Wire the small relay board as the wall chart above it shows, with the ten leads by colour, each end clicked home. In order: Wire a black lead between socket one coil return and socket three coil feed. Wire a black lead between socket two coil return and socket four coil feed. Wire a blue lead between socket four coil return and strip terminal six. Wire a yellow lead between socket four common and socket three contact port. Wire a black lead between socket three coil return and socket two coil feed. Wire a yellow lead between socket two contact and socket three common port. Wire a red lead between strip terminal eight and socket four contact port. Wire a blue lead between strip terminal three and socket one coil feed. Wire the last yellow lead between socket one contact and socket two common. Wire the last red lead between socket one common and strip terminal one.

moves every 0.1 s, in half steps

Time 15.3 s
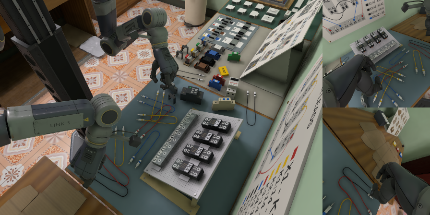C554 R444664310481598512457503410007t518532607i518563607m506543575r490541566l478539560e401585297 L494652387472593478437500578009t518470606i518436608m506457574r490460566l478461560e443652455

R494516494498514506500e511512504
R495512496499510504500e508510503
R497508497499506502500e505512504
hold
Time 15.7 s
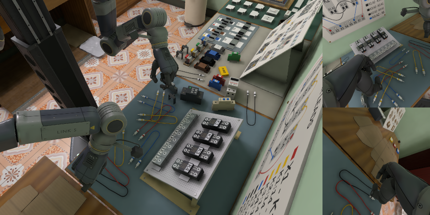C554 R443667308479597513449500414007t518532607i518563607m506543575r490541566l478539560e402587298 L494652387472593478437500578009t518470606i518436608m506457574r490460566l478461560e443652455

hold
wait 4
L499498504
hold
L497498501
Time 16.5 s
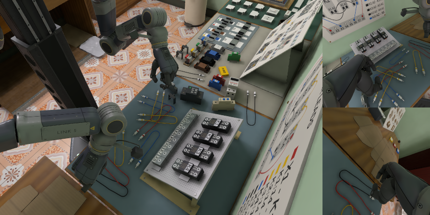C554 R443668308479597513449500414007t518532607i518563607m506543575r490541566l478539560e402587298 L494652387472593478437500578009t518470606i518436608m506457574r490460566l478461560e443651455

hold
hold
R499520502
R499540502
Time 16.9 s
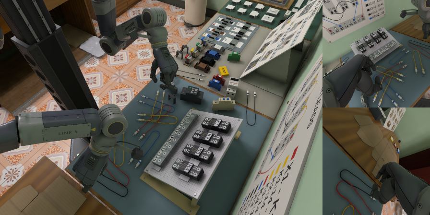C554 R443671308479597513449500414007t518532607i518563607m506543575r490541566l478539560e402588298 L494652387472593478437500578009t518470606i518436608m506457574r490460566l478461560e443651455

R497550501
R498552499e512526509
R497546501
R499536502
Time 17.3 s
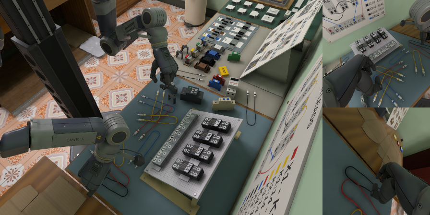C554 R443681308479597513449500414007t518532607i518563607m506543575r490541566l478539560e404594300 L494652387472593478437500578009t518470606i518436608m506457574r490460566l478461560e443652455

R499524502
R499516502
R499514502
R499512502
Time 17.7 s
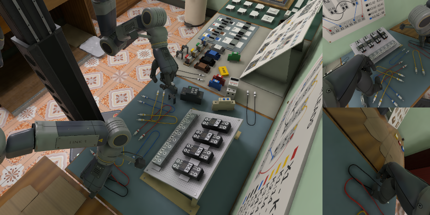C554 R443685308479597513449500414006t518532606i518563607m506543575r490541566l478539560e404597301 L494652387472593478437500578009t518470606i518436608m506457574r490460566l478461560e443652455

R497506501
R499504502i500500501
hold
Rt500504500i500497501
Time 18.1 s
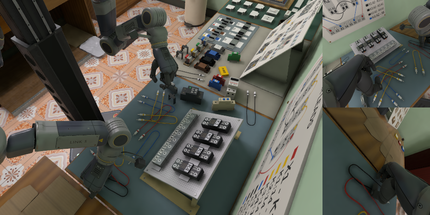C554 R443685308479597512449500414006t518532606i518562607m506543575r490541566l478539560e404598301 L494652387472593478437500578009t518470606i518436608m506457574r490460566l478461560e443652455

Rt500505500i500496501
hold
Ri501496501
Ri501496501
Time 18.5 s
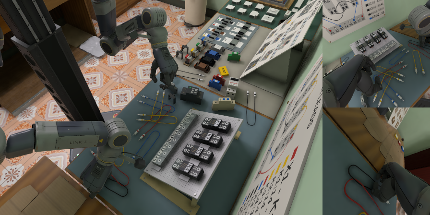C554 R443685308479597512449500414000t518537606i518559607m506543575r490541566l478539560e404598301 L494652387472593478437500578009t518470606i518436608m506457574r490460566l478461560e443652455

Rt500501500
Rt500501500i500496501
Rt500502500i500496501
Rt500502500i500496501
Rt500503500i500496500
